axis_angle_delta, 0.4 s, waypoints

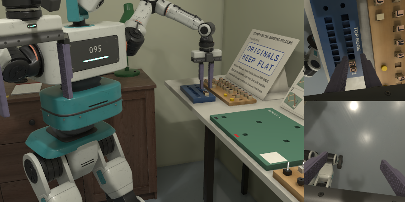R 417 -345 287, 0 0 -100, 0 -100 0, 128. L 180 578 58, 0 0 -100, 57 82 0, 30. Base. Camera 1031 -629 500, -67 67 -33, 71 70 -3

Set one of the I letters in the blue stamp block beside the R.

right position: 0.0 0.0 0.0
left position: -5.3 14.6 0.8; rotation: 0.24 0.49 0.84 0.7
base: 0.0 0.0 0.0
